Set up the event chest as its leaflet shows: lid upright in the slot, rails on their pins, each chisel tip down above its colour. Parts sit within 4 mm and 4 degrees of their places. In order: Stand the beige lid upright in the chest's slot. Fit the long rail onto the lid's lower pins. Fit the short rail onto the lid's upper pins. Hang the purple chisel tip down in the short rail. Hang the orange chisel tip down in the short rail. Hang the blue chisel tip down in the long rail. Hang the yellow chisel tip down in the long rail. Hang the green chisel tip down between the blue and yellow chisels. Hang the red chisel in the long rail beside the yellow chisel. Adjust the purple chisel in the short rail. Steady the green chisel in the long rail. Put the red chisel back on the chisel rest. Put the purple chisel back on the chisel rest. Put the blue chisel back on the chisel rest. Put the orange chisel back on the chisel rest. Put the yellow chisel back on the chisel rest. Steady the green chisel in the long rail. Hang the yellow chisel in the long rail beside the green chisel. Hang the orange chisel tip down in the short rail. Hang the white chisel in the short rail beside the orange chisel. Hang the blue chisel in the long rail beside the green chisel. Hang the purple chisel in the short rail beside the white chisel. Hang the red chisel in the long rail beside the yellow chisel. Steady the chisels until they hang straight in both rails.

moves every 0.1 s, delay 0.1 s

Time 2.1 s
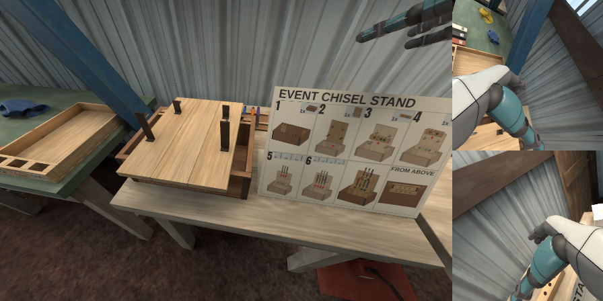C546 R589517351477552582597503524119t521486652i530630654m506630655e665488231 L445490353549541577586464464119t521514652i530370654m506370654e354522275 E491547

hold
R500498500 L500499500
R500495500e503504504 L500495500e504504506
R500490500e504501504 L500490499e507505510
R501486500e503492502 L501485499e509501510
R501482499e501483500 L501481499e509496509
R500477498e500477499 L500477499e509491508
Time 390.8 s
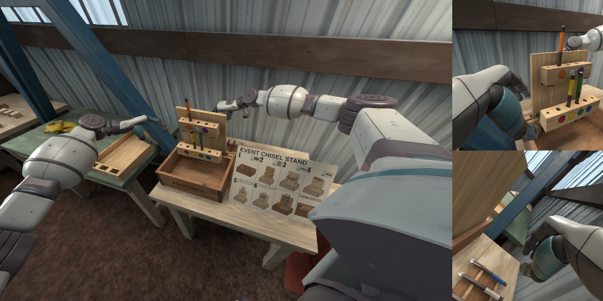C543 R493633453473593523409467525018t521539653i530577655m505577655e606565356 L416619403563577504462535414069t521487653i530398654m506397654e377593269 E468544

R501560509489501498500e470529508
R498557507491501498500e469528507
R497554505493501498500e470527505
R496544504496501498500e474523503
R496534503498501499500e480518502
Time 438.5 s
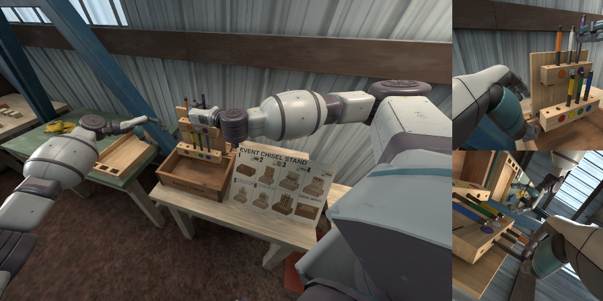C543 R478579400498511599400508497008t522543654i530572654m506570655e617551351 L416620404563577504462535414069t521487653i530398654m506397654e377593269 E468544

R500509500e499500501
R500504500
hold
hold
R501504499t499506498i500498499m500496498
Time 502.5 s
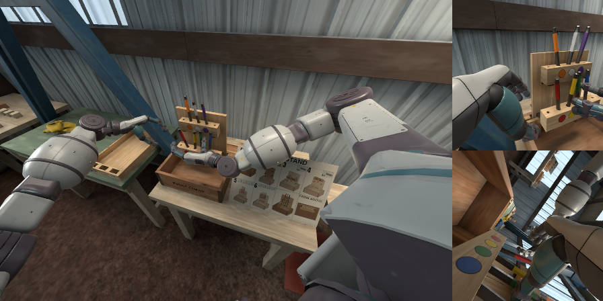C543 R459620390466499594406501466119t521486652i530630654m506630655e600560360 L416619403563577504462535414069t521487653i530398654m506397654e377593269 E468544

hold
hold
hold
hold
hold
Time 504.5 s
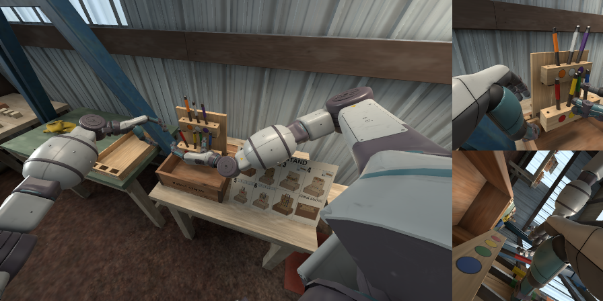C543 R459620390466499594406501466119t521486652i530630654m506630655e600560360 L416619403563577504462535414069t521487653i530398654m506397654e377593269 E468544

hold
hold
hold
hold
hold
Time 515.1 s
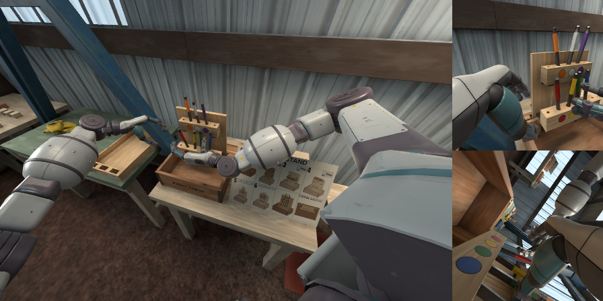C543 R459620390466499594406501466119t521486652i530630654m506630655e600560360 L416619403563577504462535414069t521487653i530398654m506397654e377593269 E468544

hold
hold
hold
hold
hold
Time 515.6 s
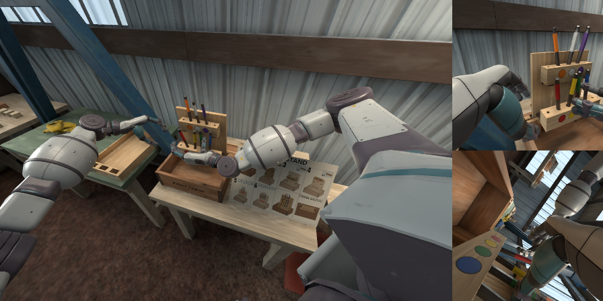C543 R459620390466499594406501466119t521486652i530630654m506630655e600560360 L416619403563577504462535414069t521487653i530398654m506397654e377593269 E468544

hold
hold
hold
hold
hold
hold
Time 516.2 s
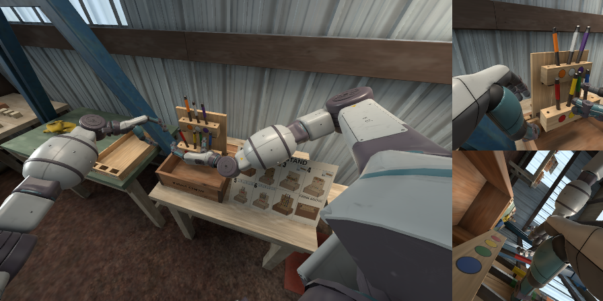C543 R459620390466499594406501466119t521486652i530630654m506630655e600560360 L416619403563577504462535414069t521487653i530398654m506397654e377593269 E468544

hold
hold
hold
hold
hold
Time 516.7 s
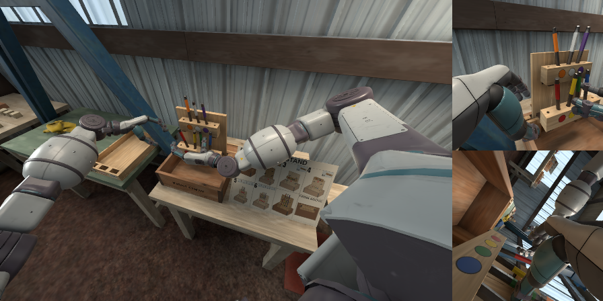C543 R459620390466499594406501466119t521486652i530630654m506630655e600560360 L416619403563577504462535414069t521487653i530398654m506397654e377593269 E468544

hold
hold
hold
hold
hold
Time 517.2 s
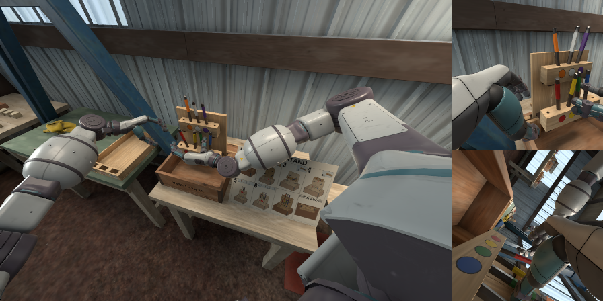C543 R459620390466499594406501466119t521486652i530630654m506630655e600560360 L416619403563577504462535414069t521487653i530398654m506397654e377593269 E468544

hold
hold
hold
hold
hold
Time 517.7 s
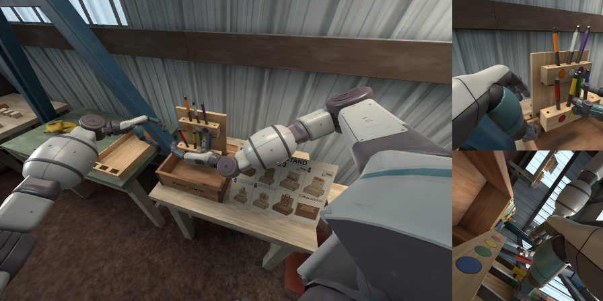C543 R459620390466499594406501466119t521486652i530630654m506630655e600560360 L416619403563577504462535414069t521487653i530398654m506397654e377593269 E468544

hold
hold
hold
hold
hold
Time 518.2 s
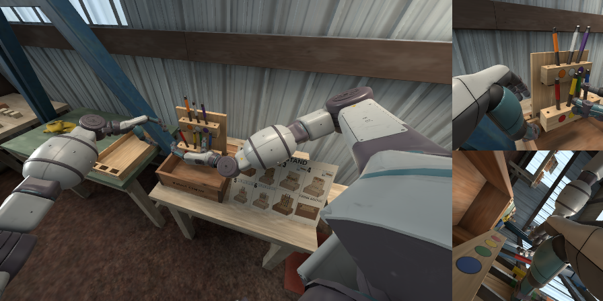C543 R459620390466499594406501466119t521486652i530630654m506630655e600560360 L416619403563577504462535414069t521487653i530398654m506397654e377593269 E468544

hold
hold
hold
hold
hold
hold
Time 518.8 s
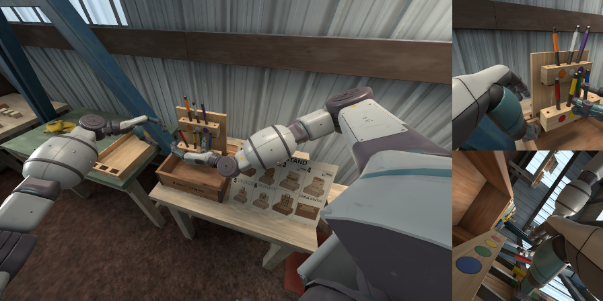C543 R459620390466499594406501466119t521486652i530630654m506630655e600560360 L416619403563577504462535414069t521487653i530398654m506397654e377593269 E468544

hold
hold
R501500498500496500500
R502500495500492500500
R502500495500491500500
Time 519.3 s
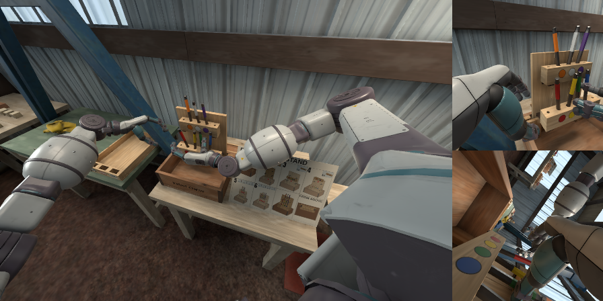C543 R459620389463499593407501463119t521486652i530630654m506630655e601560360 L416619403563577504462535414069t521487653i530398654m506397654e377593269 E468544

R501500495500492500500
R499500497
R499500499500498500500
hold
R499500500
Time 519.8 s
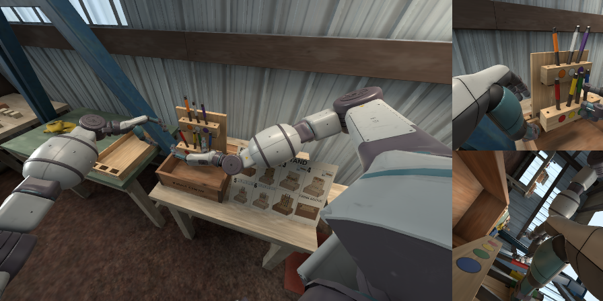C543 R458620387454499589411501454119t521486652i530630654m506630655e604559358 L416619403563577504462535414069t521487653i530398654m506397654e377593269 E468544

hold
hold
R501500500
hold
R502500501
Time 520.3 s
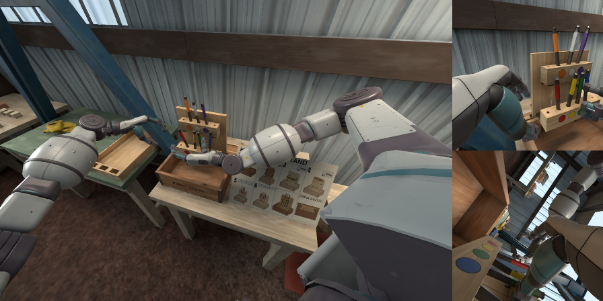C543 R458620387454499589411501454119t521486652i530630654m506630655e604559358 L416619403563577504462535414069t521487653i530398654m506397654e377593269 E468544

R503500500
R505500495
R506500488
R507500485e505497498
R506500484500501500500
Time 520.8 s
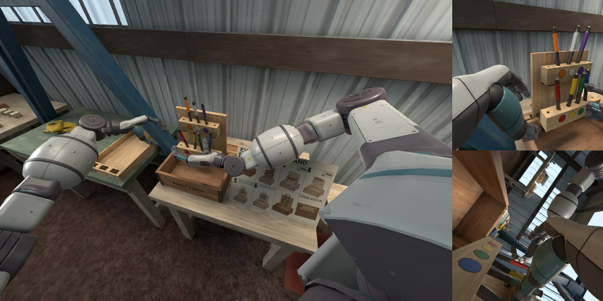C543 R460620384454499589411501454119t521486652i530630654m506630655e606560357 L416619403563577504462535414069t521487653i530398654m506397654e377593269 E468544

R498500486500505500500
R490501487500509500500
R486500490500512500500
R489500493500512500500
R494500496500508500500
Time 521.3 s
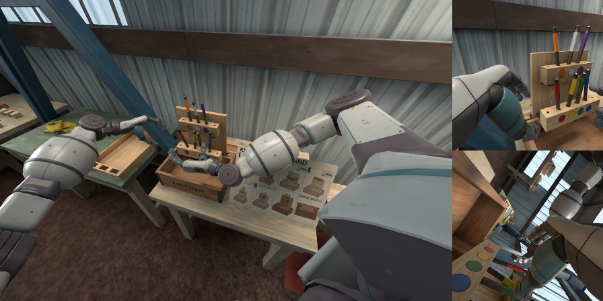C543 R458620379466499594406502466119t521486652i530630654m506630655e600562359 L416619403563577504462535414069t521487653i530398654m506397654e377593269 E468544

hold
hold
hold
R500501503500504501500t500502501i500496501m500499500
R498503506500508501500t500505501i500493501m500495500e486506505
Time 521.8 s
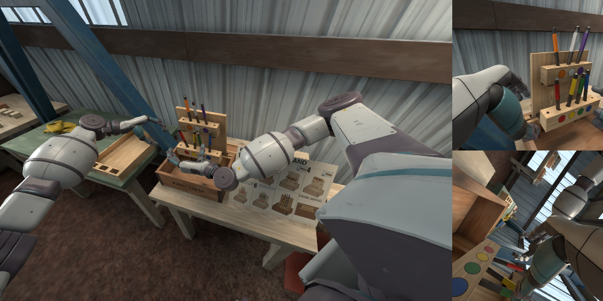C543 R458620378471499596404501471119t521486652i530629654m506630655e595564361 L416619403563577504462535414069t521487653i530398654m506397654e376593269 E468544

R492505509500513501500t500504501e471511509
R486506511500516501500t500505501m500495500e459516511
R482508512500518500500m499500500e451521510
R481510513500519500500t500505501i500498500m499500500e450523507
R482509514500519500500t499500500i500499500m501500500e451522504
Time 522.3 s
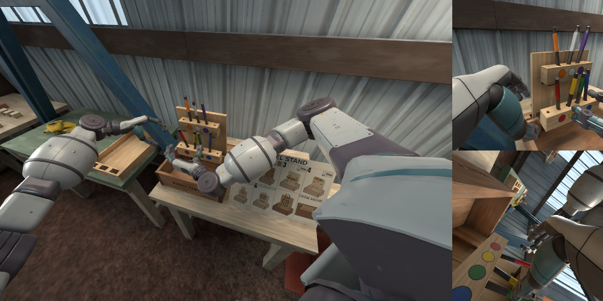C543 R454623384495499600400501495110t522493653i530622655m505625655e581571365 L416619403563577504462535414069t521487653i530398654m506397654e377593269 E468544

R485508515500519501500t500502500i500499500m501498500e454520502
R490508514499517501500t500499500i500501500m500497500
R493505514499515500500
R497502515500510500500m500499500
R500501516500506500500
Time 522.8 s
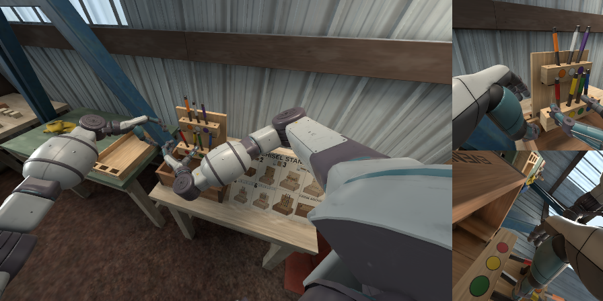C543 R449627391525499597403500525108t521493654i530622655m506622655e561580366 L416619403563577504462535414069t521487653i530398654m506397654e377593269 E468544

R503501515
R503499513500501500500
R503496511
R501492508t500499499
R500486506500499500500t500500499e504488503
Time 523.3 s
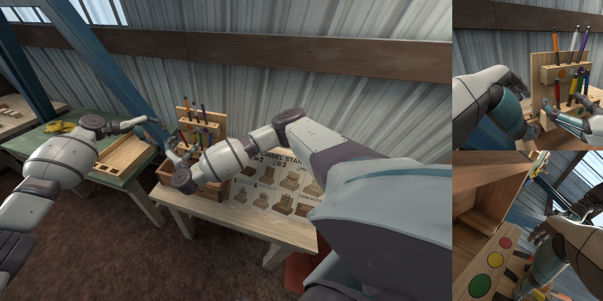C543 R451626398528499596404500528108t521494654i530622655m506622655e560580366 L416619403563577504462535414069t521487653i530398654m506397654e377593269 E468544

R500480504e505485504
R500476503500499500500e507485504
R501477501500499500500e507488503
R500480501e505490502
R500485501e503492502
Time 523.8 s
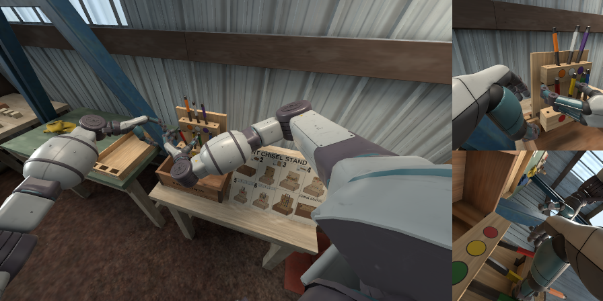C543 R451616399526499596404500526108t521494653i530622655m506622655e563574368 L416619403563577504462535414069t521487653i530398654m506397654e377593269 E468544

R499491501
R498496500
hold
R498499500
hold
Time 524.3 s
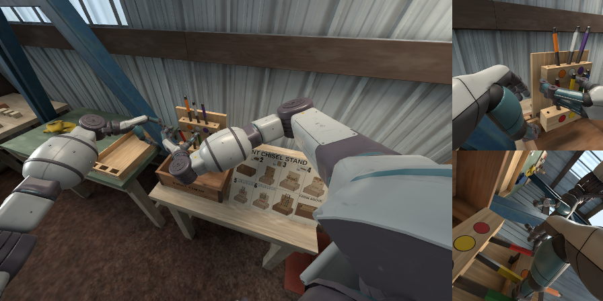C543 R450612400527499596404500527108t521494653i530622655m506622655e563572368 L416619403563577504462535414069t521487653i530398654m506397654e377593269 E468544

hold
hold
hold
hold
hold
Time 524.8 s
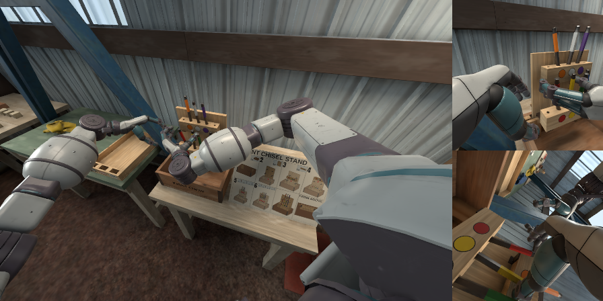C543 R450612400527498596404500527108t521494653i530622655m506622655e563572368 L416619403563577504462535414069t521487653i530398654m506397654e377593269 E468544

hold
hold
hold
hold
R498500500
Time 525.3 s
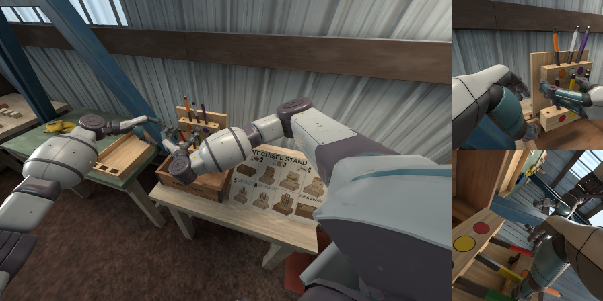C543 R450612400527498596404500527108t521494653i530622655m506622655e563572368 L416619403563577504462535414069t521487653i530398654m506397654e377593269 E468544

R496500501
R495500501
hold
R498500500
hold
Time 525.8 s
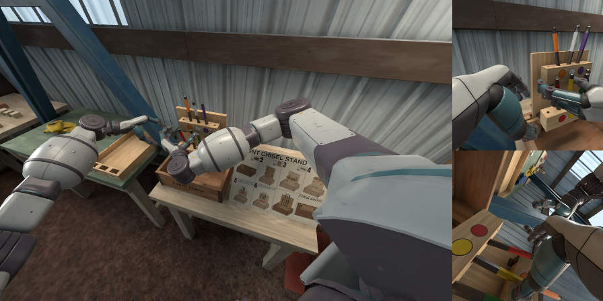C543 R448612400527498596404500527108t521494653i530622655m506622655e562572368 L416619403563577504462535414069t521487653i530398654m506397654e377593269 E468544

hold
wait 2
R502500500
R503500500
R504500498
R501500491
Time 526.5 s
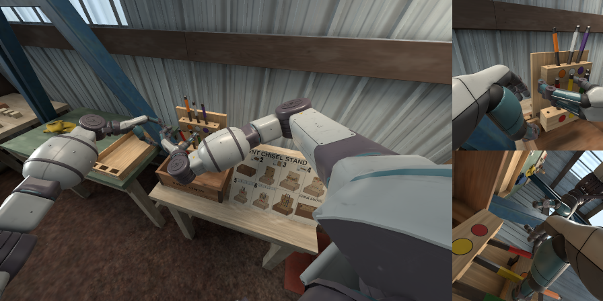C543 R449612400527498596404500527108t521494653i530622655m506622655e562572368 L416619403563577504462535414069t521487653i530398654m506397654e377593269 E468544

R498500483
R496500477
R496500477e490503500
R498501485
R499500494500500500500
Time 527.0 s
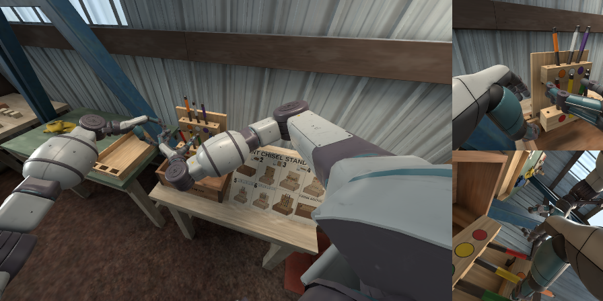C543 R448613392526499596404500526108t521494653i530622655m506622655e560574368 L416619403563577504462535414069t521487653i530398654m506397654e377593269 E468544

hold
hold
hold
hold
R502496495498500501500t500498500i500503500m500503500
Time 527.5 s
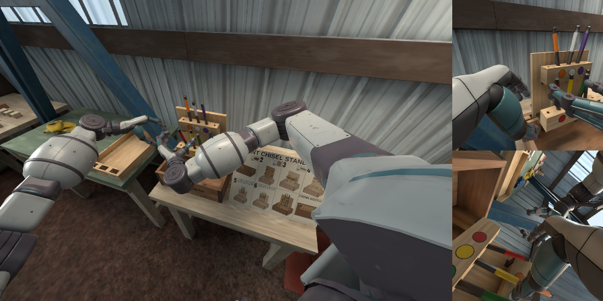C543 R448613391526499596404500526108t521494653i530622655m506622655e559574368 L416619403563577504462535414069t521487653i530398654m506397654e377593269 E468544

R505491490496501501500t500494500i500502501m500506500
R509482483494502502500t500493499i500504500m500507500
R511476479492502503500i500505499m500505500
R512470481489502505500e509488502
R512467489487503506500e511484503
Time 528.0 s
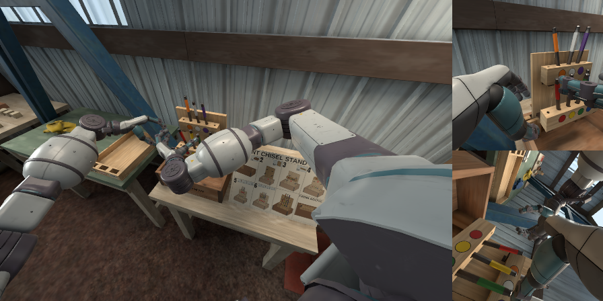C543 R451605383528509596404499528119t521486652i530628654m506630655e561573368 L416619403563577504462535414069t521487653i530398654m506397654e377593269 E468544

R511464500485504506500e514481503
R510463509483505506500e516481502
R509461515482505506500e518478501
R509462515482504507500e518478501
R509462515483504507500e518479500
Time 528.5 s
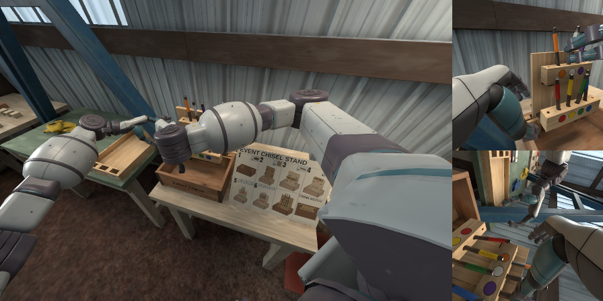C543 R457588385532538587406498535119t521486652i530630653m506630655e569564369 L416619403563577504462535414069t521487653i530398654m506397654e377593269 E468544

R510463515483504507500e516481500
R509460516483504507500e515479499
R509463516482504507500e514481499
R509466517483504507500e513484498
R509471517485504506500
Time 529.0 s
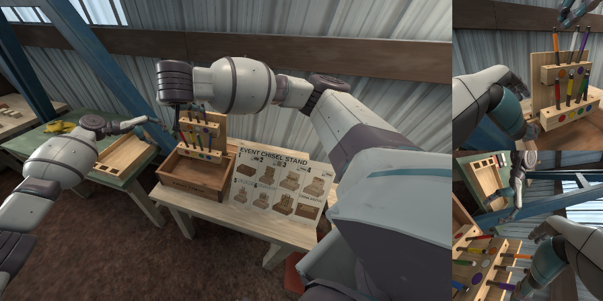C543 R461570392531566569409498542119t521486652i530630653m506630655e577553369 L416619403563577504462535414069t521487653i530398654m506397654e377593269 E468544

R509481519488503505500
R508491520491502504500
R508500520493501503500
R507502519495501502500
R505502515497501501500
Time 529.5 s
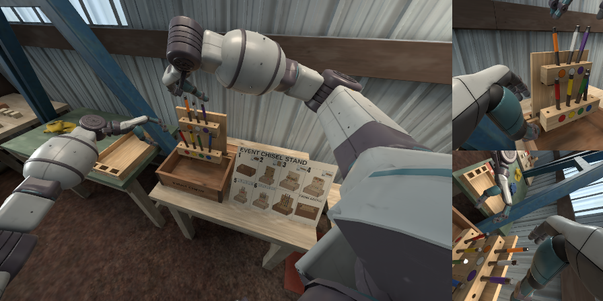C543 R466565401528579554411500546119t521486652i530630653m506630655e582550368 L416619403563577504462535414069t521487653i530398654m506397654e377593269 E468544

R503501510498501501500
hold
R501500501
R500500500
hold
hold
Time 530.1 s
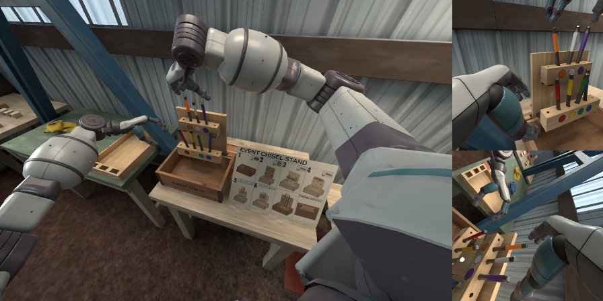C543 R467565404527581552412500547119t521486652i530630653m506630655e584551367 L416619403563577504462535414069t521487653i530398654m506397654e377593269 E468544

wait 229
R500502504500499500500
R501505509
R502508511
R502511511
R504514509
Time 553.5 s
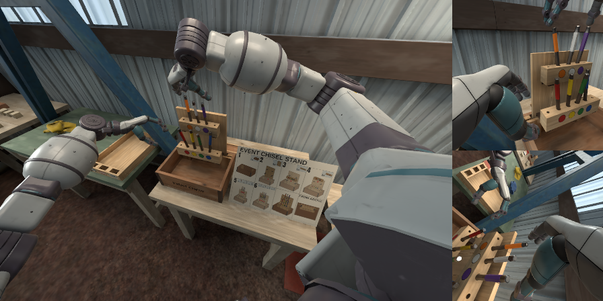C543 R467567407527581552411500546119t521486652i530630653m506630655e585551367 L416619403563577504462535414069t521487653i530398654m506397654e377593269 E468544

R505516507
R506514503e509502497
R505511500
R504507498
R502504498
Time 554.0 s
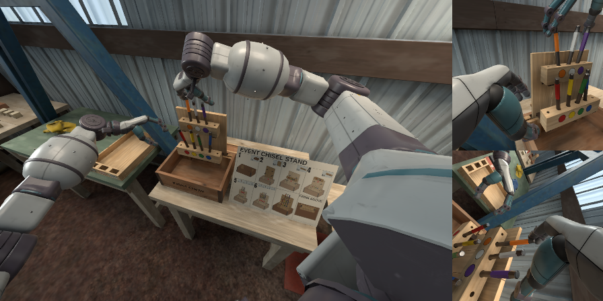C543 R470574409527581552411500546119t521486652i530630653m506630655e588553365 L416619403563577504462535414069t521487653i530398654m506397654e377593269 E468544

hold
hold
hold
hold
hold
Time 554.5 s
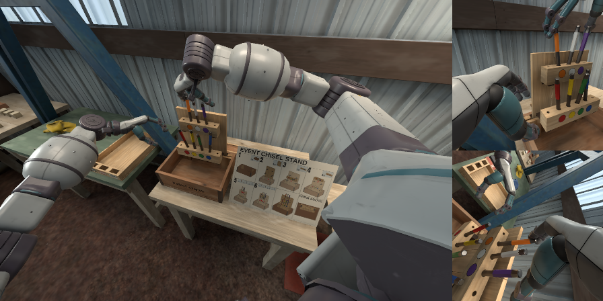C543 R470574409527581552411500546119t521486652i530630653m506630655e589554365 L416619403563577504462535414069t521487653i530398654m506397654e377593269 E468544

hold
hold
hold
hold
hold
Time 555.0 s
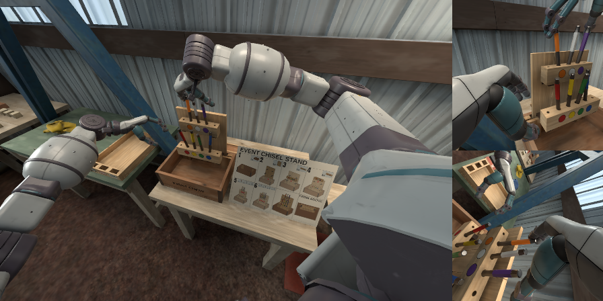C543 R470574409527581552411500546119t521486652i530630653m506630655e589554365 L416619403563577504462535414069t521487653i530398654m506397654e377593269 E468544

hold
hold
hold
hold
hold
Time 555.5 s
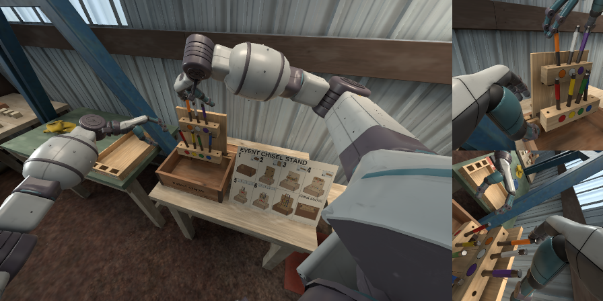C543 R470574409527581552411500546119t521486652i530630653m506630655e589554365 L416619403563577504462535414069t521487653i530398654m506397654e377593269 E468544

hold
hold
hold
hold
hold
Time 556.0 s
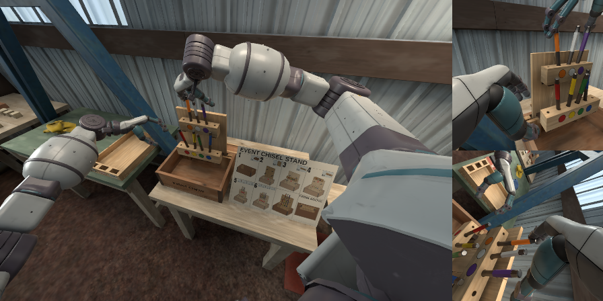C543 R470574409527581552411500546119t521486652i530630653m506630655e589554365 L416619403563577504462535414069t521487653i530398654m506397654e377593269 E468544

hold
hold
hold
hold
hold
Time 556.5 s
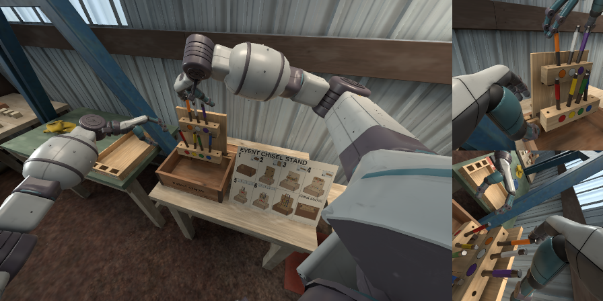C543 R470574409527581552411500546119t521486652i530630653m506630655e589554365 L416619403563577504462535414069t521487653i530398654m506397654e377593269 E468544

hold
hold
hold
hold
hold
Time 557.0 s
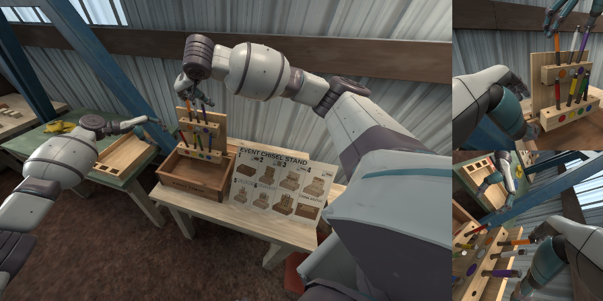C543 R470574409527581552411500546119t521486652i530630653m506630655e589554365 L416619403563577504462535414069t521487653i530398654m506397654e377593269 E468544

hold
hold
hold
hold
hold
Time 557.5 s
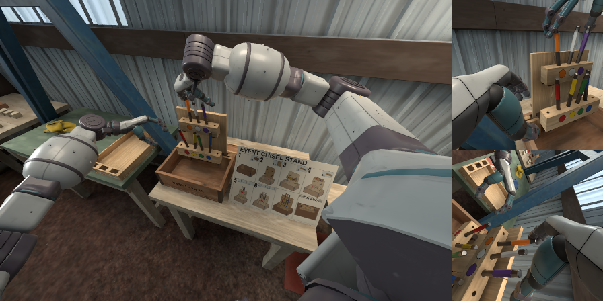C543 R470574409527581552411500546119t521486652i530630653m506630655e589554365 L416619403563577504462535414069t521487653i530398654m506397654e377593269 E468544

hold
hold
hold
hold
hold
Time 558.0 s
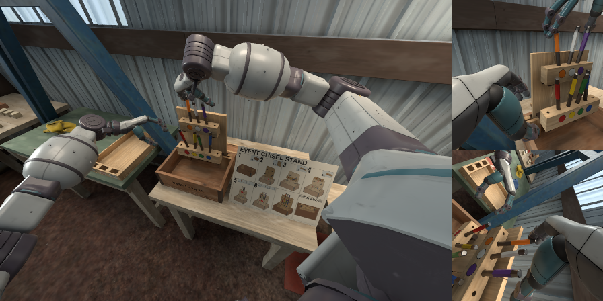C543 R470574409527581552411500546119t521486652i530630653m506630655e589554365 L416619403563577504462535414069t521487653i530398654m506397654e377593269 E468544

hold
hold
hold
hold
hold
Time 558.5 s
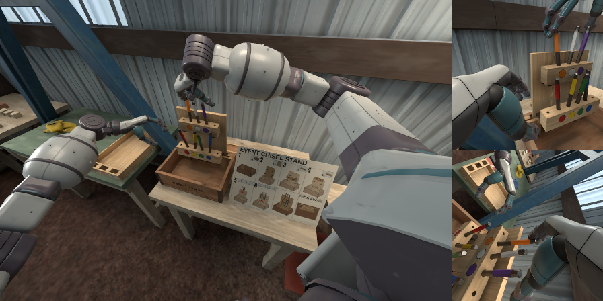C543 R470574409527581552411500546119t521486652i530630653m506630655e589554365 L416619403563577504462535414069t521487653i530398654m506397654e377593269 E468544

hold
hold
hold
hold
hold
hold
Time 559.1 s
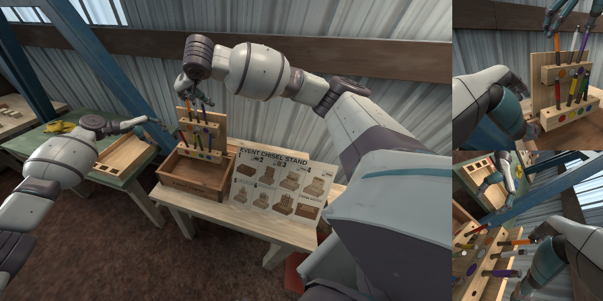C543 R470574409527581552411500546119t521486652i530630653m506630655e589554365 L416619403563577504462535414069t521487653i530398654m506397654e377593269 E468544

hold
hold
hold
hold
hold
hold
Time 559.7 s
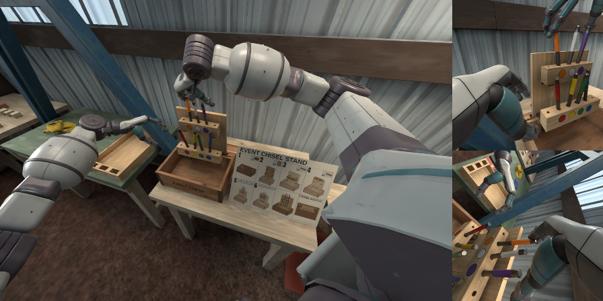C543 R470574409527581552411500546119t521486652i530630653m506630655e589554365 L416619403563577504462535414069t521487653i530398654m506397654e377593269 E468544

hold
hold
hold
hold
hold
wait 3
